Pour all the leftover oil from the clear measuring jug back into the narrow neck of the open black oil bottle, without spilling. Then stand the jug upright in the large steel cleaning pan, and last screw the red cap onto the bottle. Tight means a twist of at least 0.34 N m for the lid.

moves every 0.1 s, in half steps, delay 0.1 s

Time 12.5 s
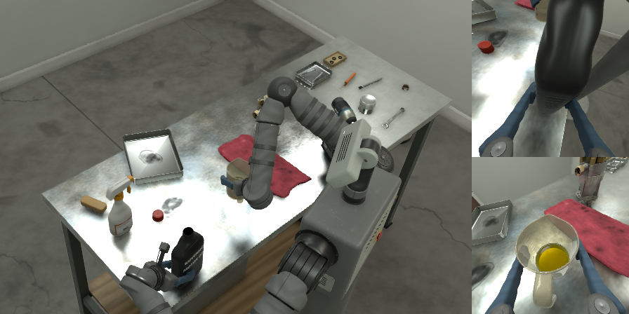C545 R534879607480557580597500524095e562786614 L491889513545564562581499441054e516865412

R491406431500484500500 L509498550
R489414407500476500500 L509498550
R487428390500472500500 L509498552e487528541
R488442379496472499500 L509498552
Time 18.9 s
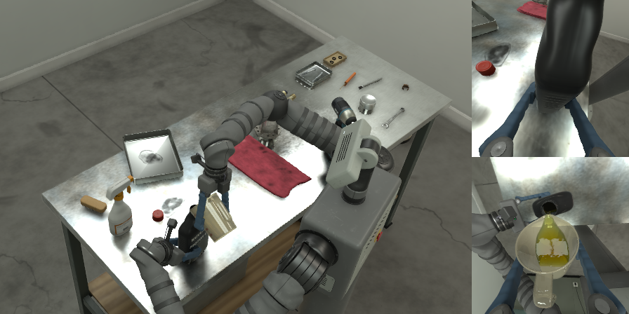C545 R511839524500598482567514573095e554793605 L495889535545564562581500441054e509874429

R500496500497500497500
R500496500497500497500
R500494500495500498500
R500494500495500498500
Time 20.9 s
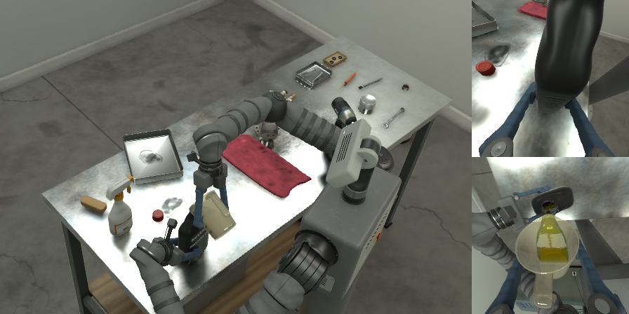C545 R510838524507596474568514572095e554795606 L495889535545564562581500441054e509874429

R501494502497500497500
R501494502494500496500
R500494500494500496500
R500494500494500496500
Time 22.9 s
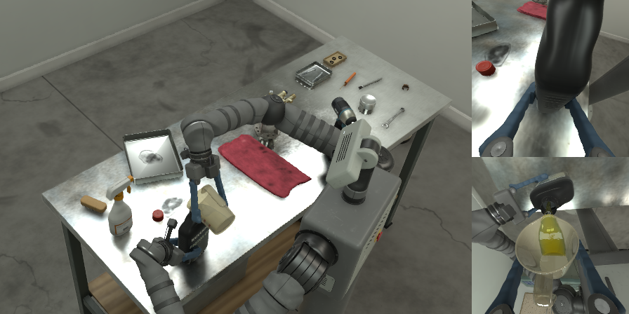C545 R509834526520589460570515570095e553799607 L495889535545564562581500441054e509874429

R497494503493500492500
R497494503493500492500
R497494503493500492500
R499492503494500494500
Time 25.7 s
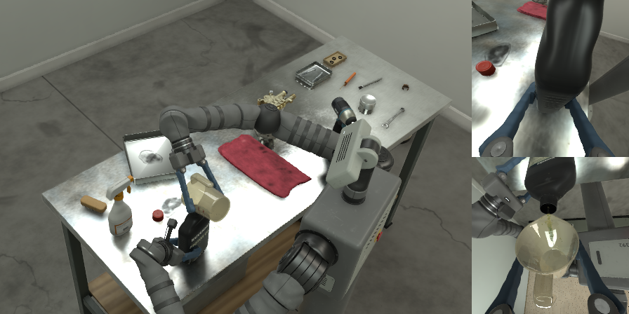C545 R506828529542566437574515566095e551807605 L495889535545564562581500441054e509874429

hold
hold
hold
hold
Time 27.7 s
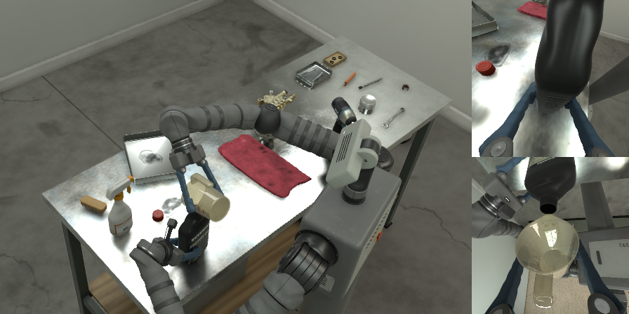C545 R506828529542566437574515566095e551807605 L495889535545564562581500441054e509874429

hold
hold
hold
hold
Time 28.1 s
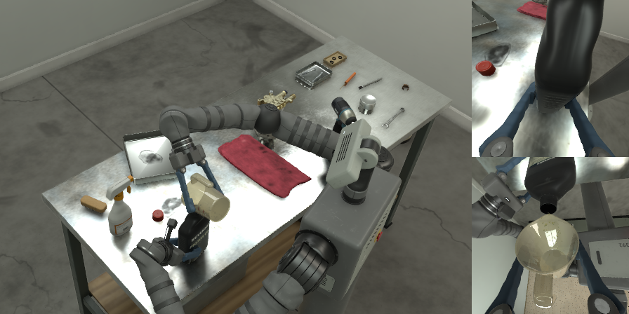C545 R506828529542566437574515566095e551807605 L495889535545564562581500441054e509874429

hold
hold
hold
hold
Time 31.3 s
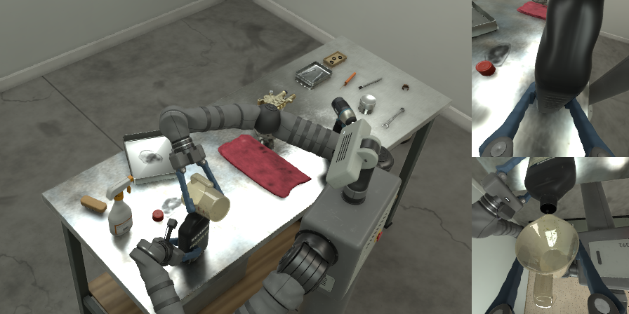C545 R506828529542566437574515566095e551807605 L495889535545564562581500441054e509874429

hold
hold
hold
hold
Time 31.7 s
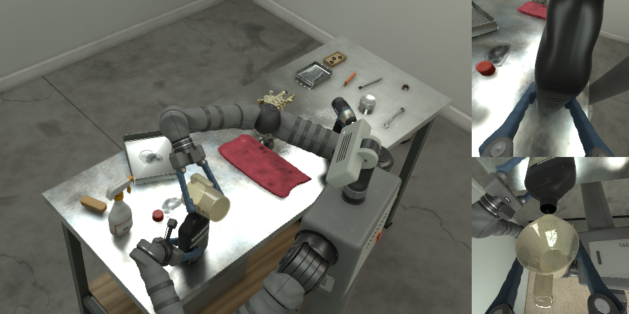C545 R506828529542566437574515566095e551807605 L495889535545564562581500441054e509874429

hold
hold
hold
hold
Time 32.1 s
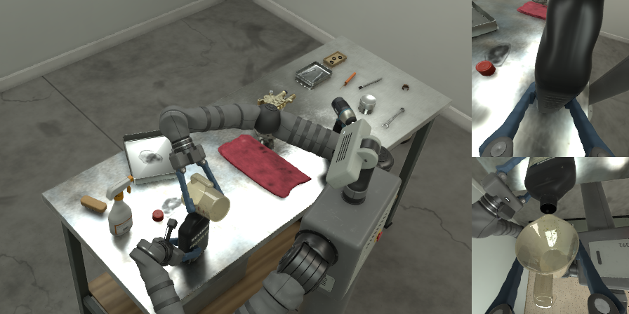C545 R506828529542566437574515566095e551807605 L495889535545564562581500441054e509874429

R501502497506500504500
R504504494512500511500
R507508491519500519500
R513512487526500525500e508482510
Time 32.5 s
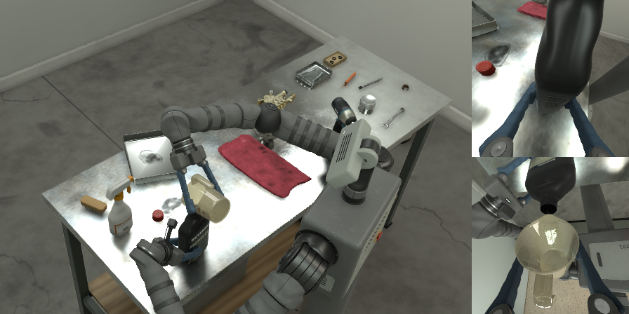C545 R506829529540569440574515566095e551807605 L495889535545564562581500441054e509874429

R514514487531500529500
R514516487535500533500
R514516487535500534500
R513516487535500534500
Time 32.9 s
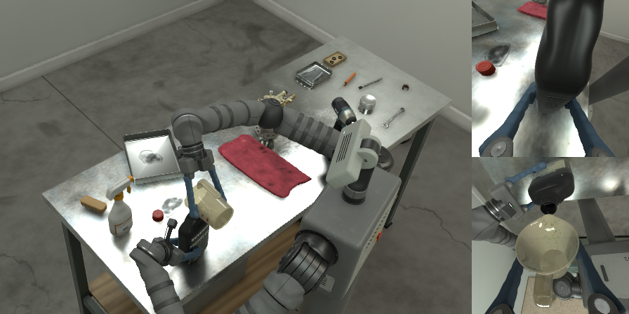C545 R508831526528584453571515569095e552803607 L495889535545564562581500441054e509874429

R511514488535500534500
R513510487535500534500
R528500471529500530500
R542486462525500523500
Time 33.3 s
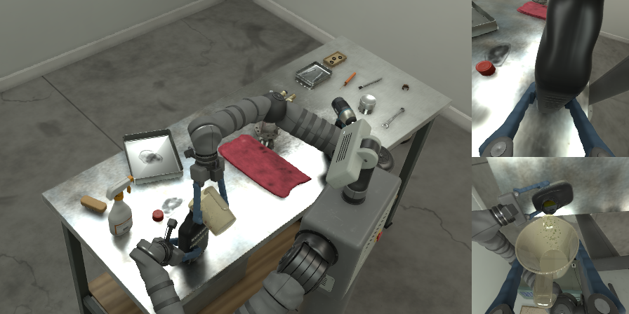C545 R510834524510595470568515572095e554796606 L495889535545564562581500441054e509874429

R532462489522498522500
R507444533522496522500
R473444581526494525500
R451456610528492526500
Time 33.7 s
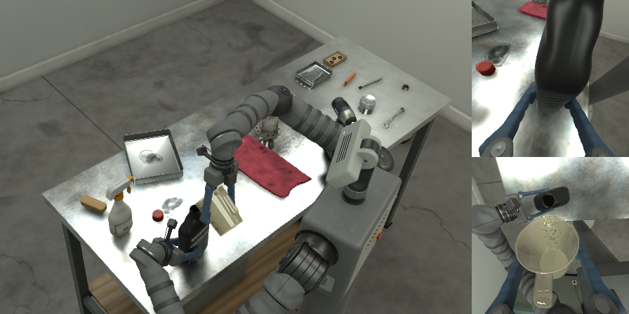C545 R514828524498599483566514574095e556787604 L495889535545564562581500441054e509874429

R437472625529490528500
R431480632529490530500
R428488635530490532500
R428492635530490532500
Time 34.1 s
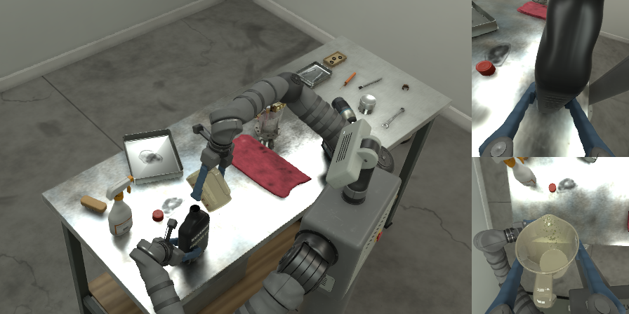C545 R504824543483599498560512579095e564777609 L495889535545564562581500441054e509874429

R428496635531488534500e536496555
R430496634528488533500e535504558
R430496634526488533500
R429496632526490533500
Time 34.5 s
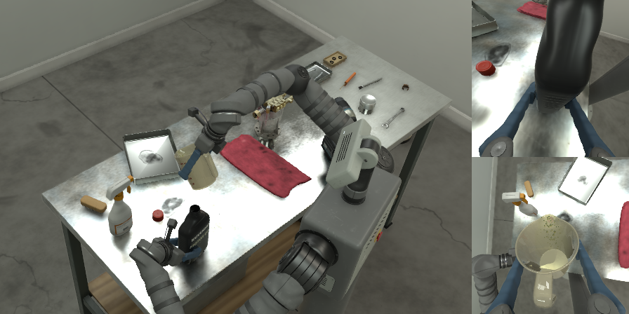C545 R493823565466593511552509585095e570776618 L495889535545564562581500441054e509874429

R429496632527490535500
R429496632527490535500
R429496632525488536500
R429494632525488536500
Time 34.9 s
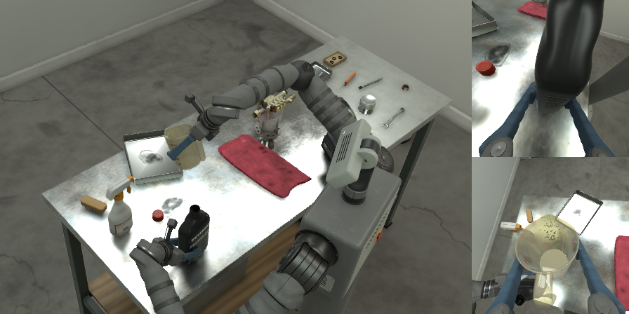C545 R481823586448583521546506589095e575778627 L495889535545564562581500441054e509874429

R429496632523488536500
R429496632523488536500
R431498632520490533500
R431504630519490530500
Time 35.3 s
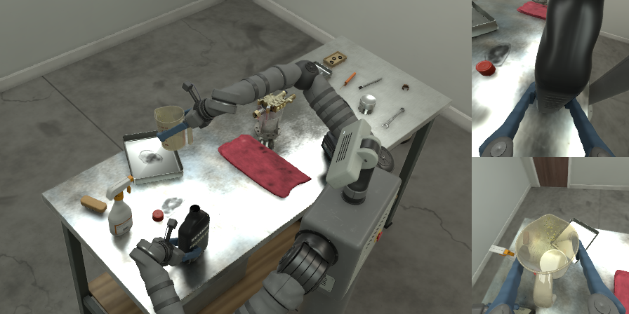C545 R470822607432568527539503592095e581785637 L495889535545564562581500441054e509874429

R434522627512490521500
R436542621506488513500
R443568611505488507500
R450590595501488504500
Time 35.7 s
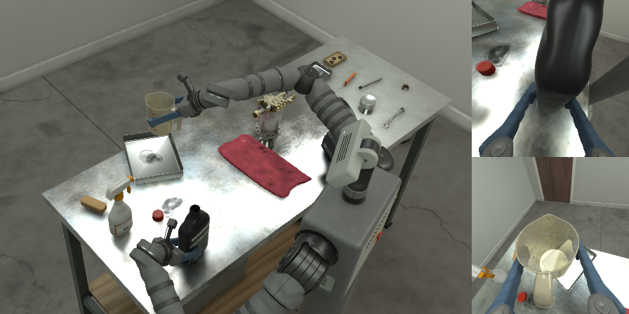C545 R459826626423559527533500594095e584795645 L495889535545564562581500441054e509874429

R460610579501490502500
R465624565501490502500
R472632554500490500500
R475636549500490500500e498582507
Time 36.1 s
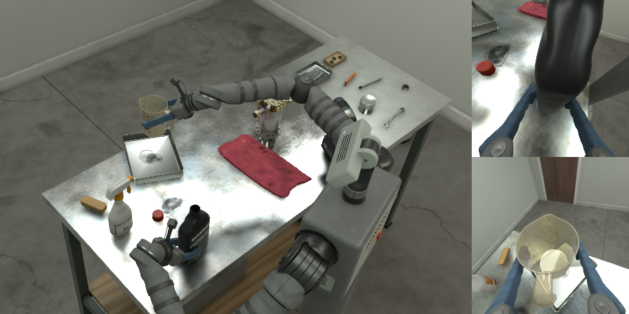C545 R453843639421558522527500596095e584808648 L495889535545564562581500441054e509874429

R480632541e496576501
R484622533e495570498
R490600520e494558496
R496574512e497544497
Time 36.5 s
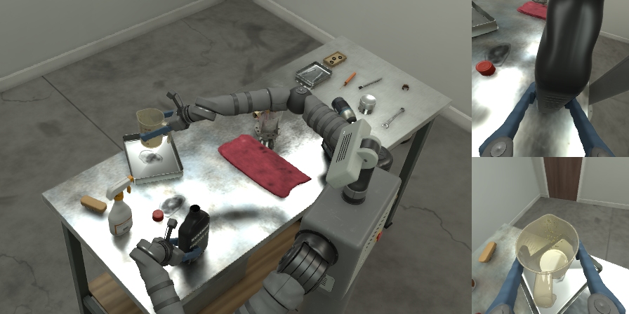C545 R449863645421558519524500597095e583821649 L495889535545564562581500441054e509874429

R498544505e499526498
Re499512498
R500508500
hold
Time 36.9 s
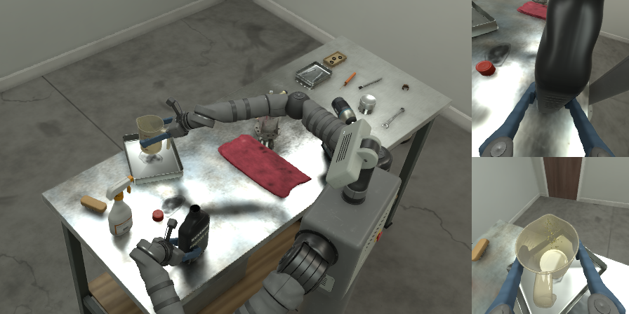C545 R449871647420557519524500597095e583826648 L495889535545564562581500441054e509874429

hold
hold
R500514500
R500530500
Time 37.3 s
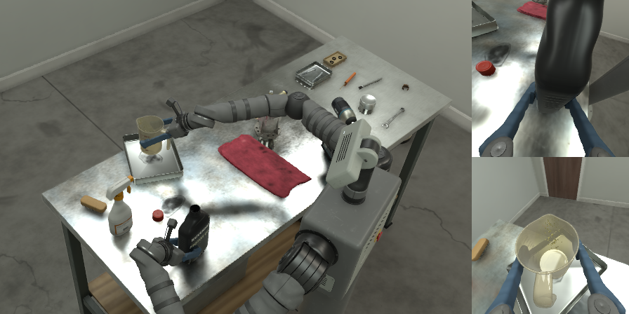C545 R449871646421558519524500597095e583827648 L495889535545564562581500441054e509874429

R500548500
R500554500
R502548499
R502540499
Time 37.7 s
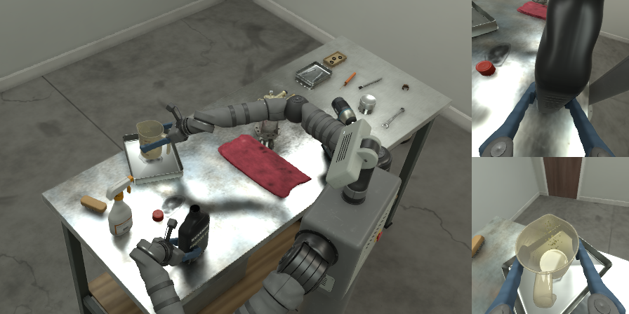C545 R449878646421558519524500597095e583830648 L495889535545564562581500441054e509874429

R500528500
R500522500
R500514500
hold
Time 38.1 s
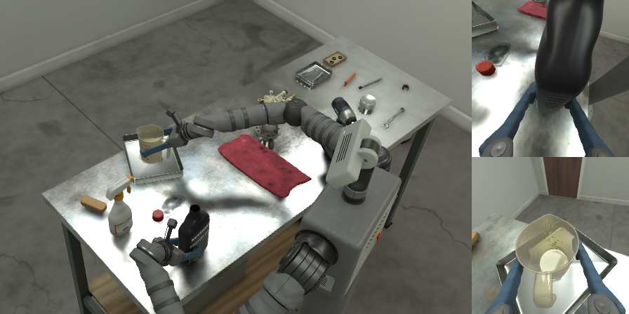C545 R449883646421558519524500597095e582834647 L495889535545564562581500441054e509874429

hold
hold
hold
R500500500500500500529
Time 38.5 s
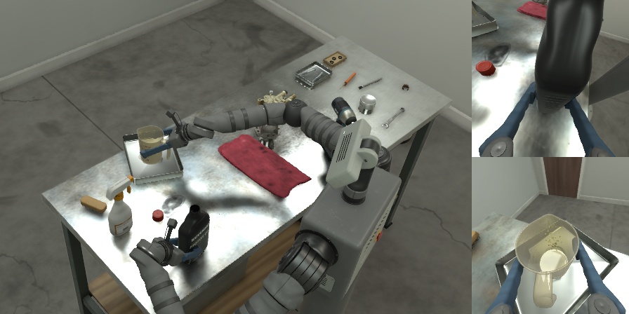C545 R449884646421558519524500597095e582834647 L495889535545564562581500441054e509874429

hold
hold
hold
hold
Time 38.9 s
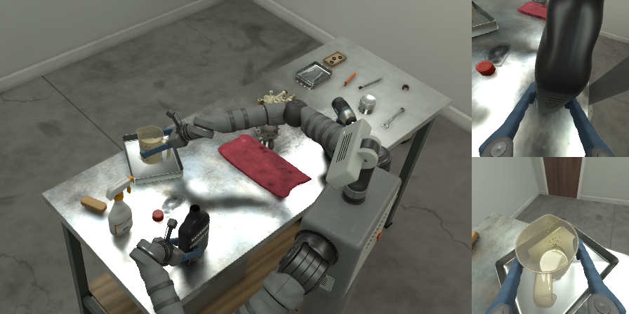C545 R449884646421558519524500597109e582834647 L495889535545564562581500441054e509874429

hold
R504490499
R512474498
R521450495e522466520
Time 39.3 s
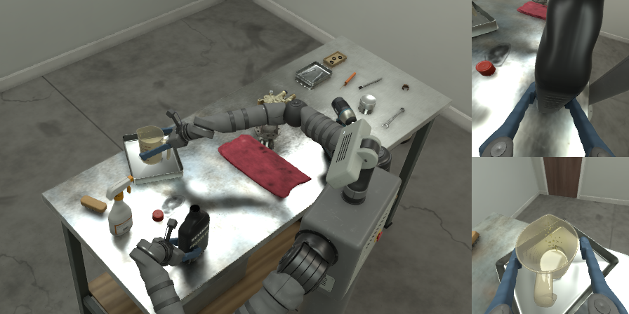C545 R449883646421558519524500597124e582834647 L495889535545564562581500441054e509874429

R532430493e530452526
R540408488500498500500e536440530
R545390484499496498500e540430531
R545374478501492496500e541420526
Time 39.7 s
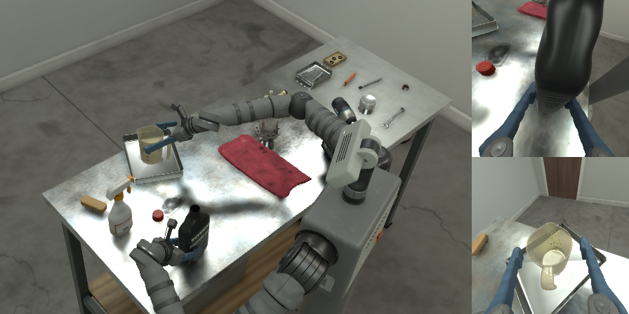C545 R454872645420557519523500597124e586828650 L495889535545564562581500441054e509874429

R541366473500486494500e534414518
R534366463501480489500
R525368449502474487500
R519380426501472485500
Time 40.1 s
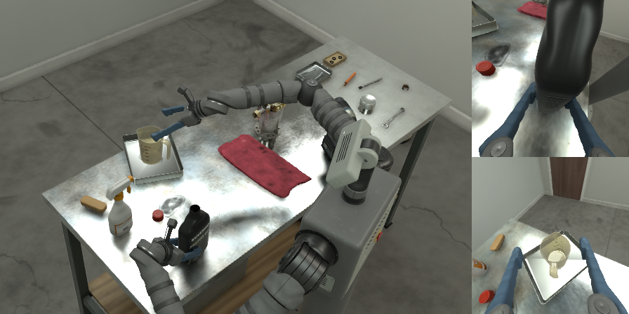C545 R460852641421560514516499599124e592815654 L495889535545564562581500441054e509874429

R514402400501470485500
R513432379501470485500
R514460364501472485500
R516478355502472487482
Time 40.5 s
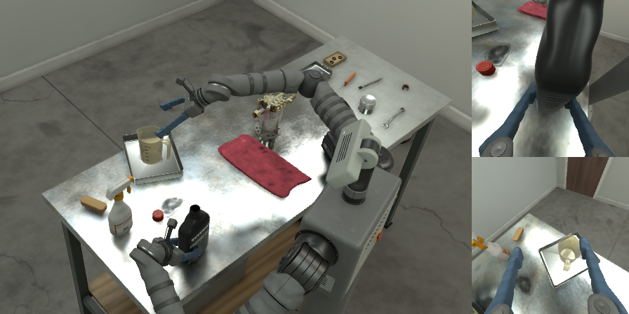C545 R462838628424565503502497600124e591804651 L495889535545564562581500441054e509874429

R517492352502472487500
R517504352502470487464
R516520355501472485500
R514542362501472485500
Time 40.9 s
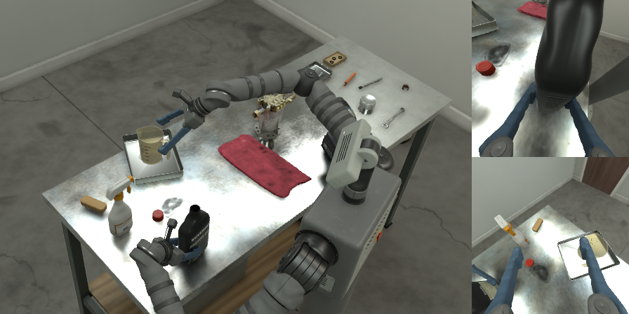C545 R465835602430571492485497599124e585799646 L495889535545564562581500441054e509874429

R513570377501472485500
R512596399501472485500
R510620425502470487464
R506632445502472487500
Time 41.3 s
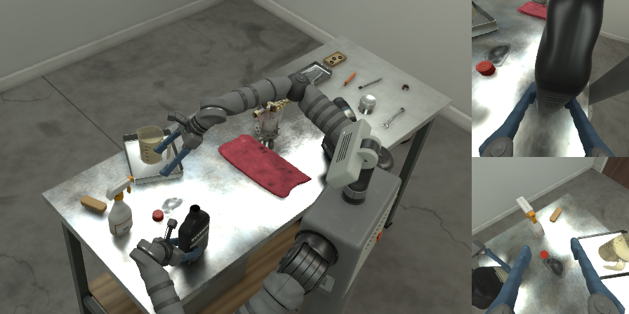C545 R467846583439577483470497595083e577801641 L495889535545564562581500441054e509874429

R505642458500472487500
R500642468501478489500
R498640475499484492500
R493622481501490496500e480560486
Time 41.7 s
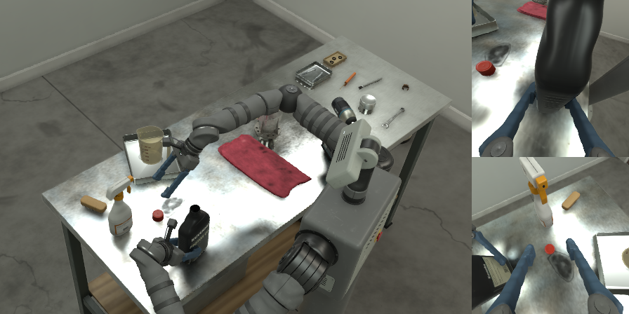C545 R467868577447581475457499590070e572812639 L495889535545564562581500441054e509874429

R494598487
R494566494
R497536497
hold
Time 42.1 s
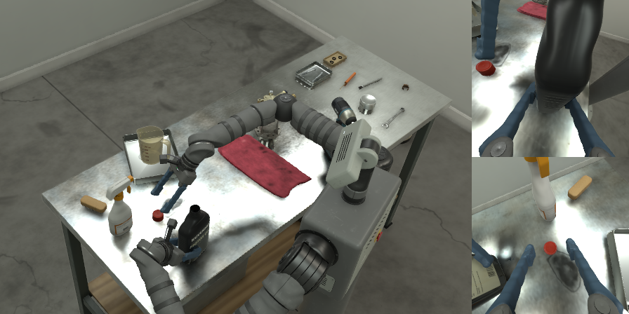C545 R466883575449582473454500589070e570820637 L495889535545564562581500441054e509874429

hold
hold
hold
R494520494
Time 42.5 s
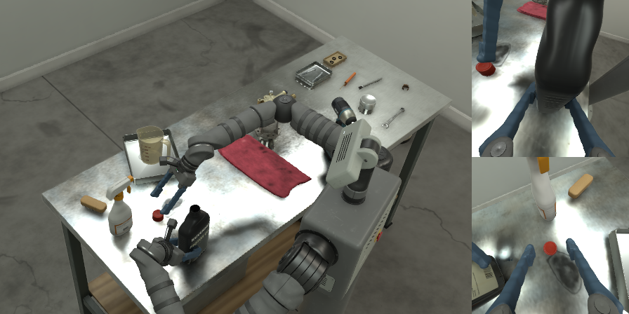C545 R466884575449582474454500589070e569821637 L495889535545564562581500441054e509874429

R485538488
R482558485
R483564489500500500486
R489556491
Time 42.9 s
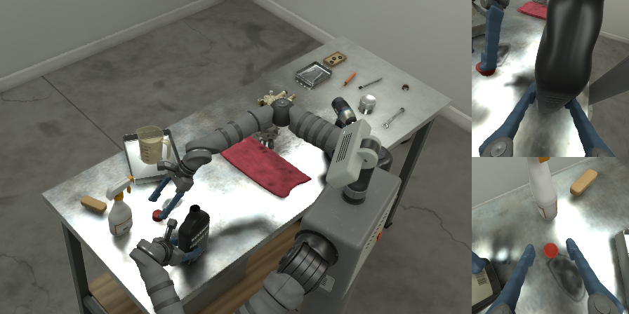C545 R464890573449582473454500589070e568824635 L495889535545564562581500441054e509874429

R494546496
R497528499
hold
hold
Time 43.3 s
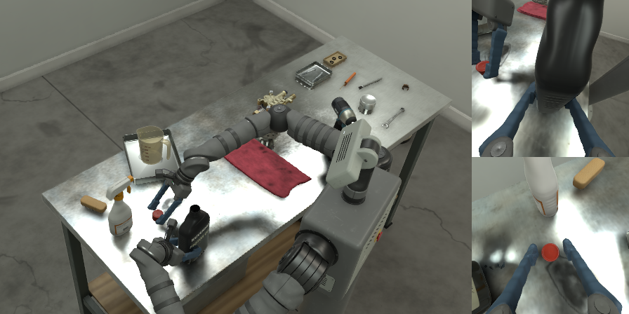C545 R463897572449582473454500589056e566829633 L495889535545564562581500441054e509874429

R500500500500500500474
hold
hold
hold
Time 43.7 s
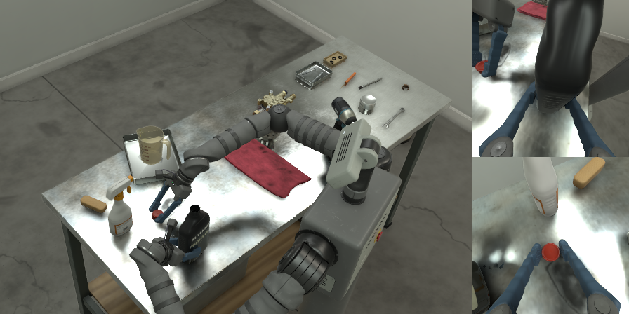C545 R463898572449582473454500589038e566830633 L495889535545564562581500441054e509874429

hold
hold
R500480500
R502458499
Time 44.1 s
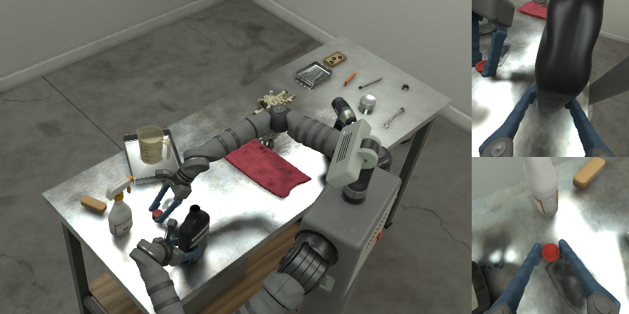C545 R463897572449582473454500589038e566829633 L495889535545564562581500441054e509874429

R509426497500498500500
R518402492500494500500
R531386485500480500500
R543380479500468500500
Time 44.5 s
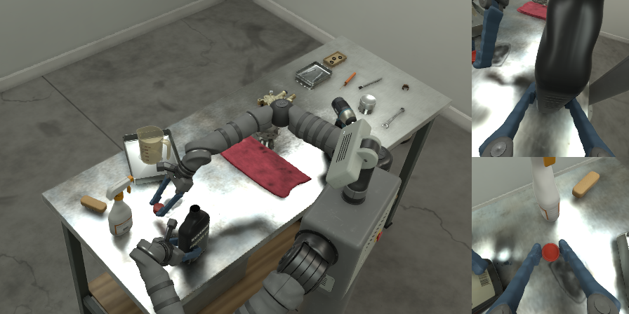C545 R465886571449582473452500588038e567824634 L495889535545564562581500441054e509874429

R558382472499458498500
R567388468499452498500
R576392463499450498500
R580396462499450498500
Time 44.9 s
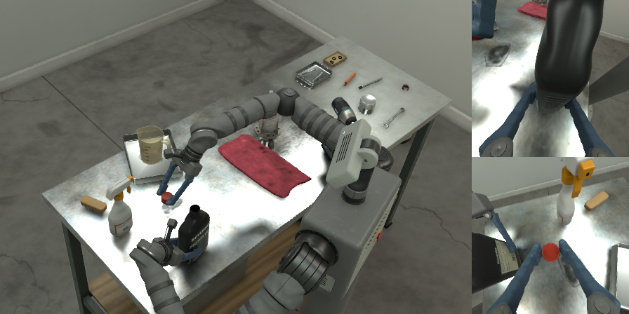C545 R473868567457582463434500576038e571815638 L495889535545564562581500441054e509874429

R582398461499450498500
R584398461500448500500
R584400461500448500500
R583400459500450500500
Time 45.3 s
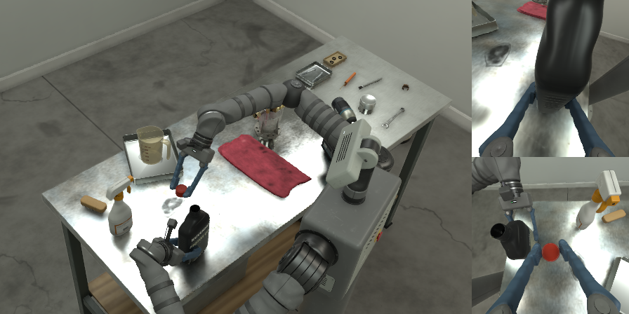C545 R486851561468582453417499555038e574807640 L495889535545564562581500441054e509874429

R579404452499454498500
R572414445499462498500
R551438444499474498500
R530466447
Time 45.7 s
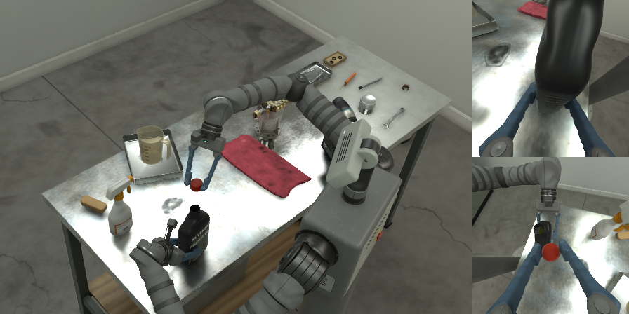C545 R498837554480582447406499534038e576800639 L495889535545564562581500441054e509874429

R512488462
hold
hold
R499500498
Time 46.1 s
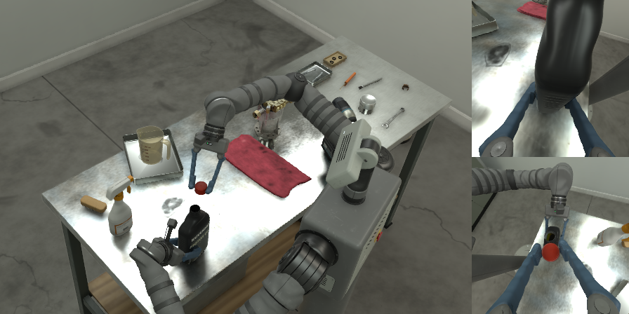C545 R500834548483582446405500530038e574797637 L495889535545564562581500441054e509874429

hold
hold
hold
R495502487
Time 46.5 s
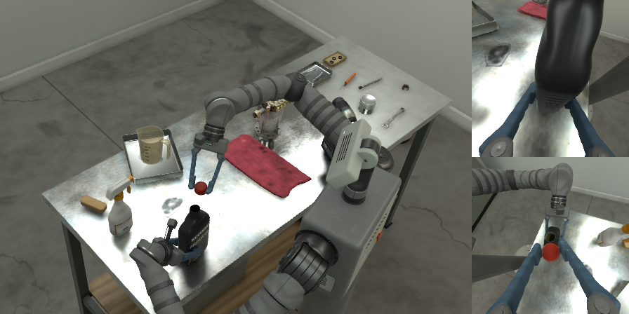C545 R500834548483582446405500530038e574797637 L495889535545564562581500441054e509874429

R492504471
R486508454
R483512445
R484520446
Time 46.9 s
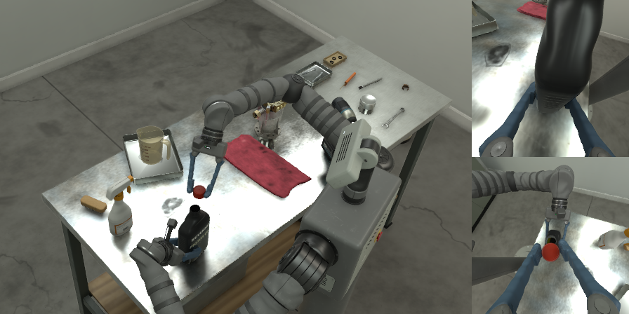C545 R499834545483582446405500530038e572797634 L495889535545564562581500441054e509874429

R487526456
R492528471
R495524485
R498516494498500501500
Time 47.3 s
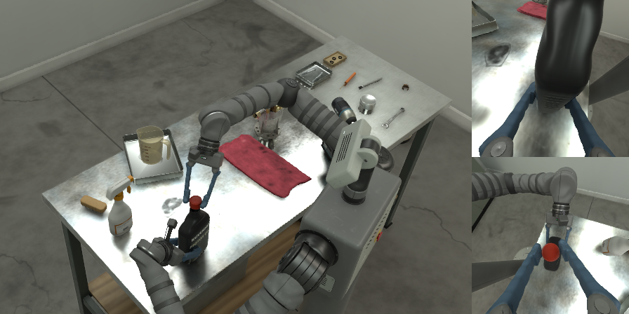C545 R497839537483582446405500530038e567799630 L495889535545564562581500441054e509874429

hold
hold
hold
hold
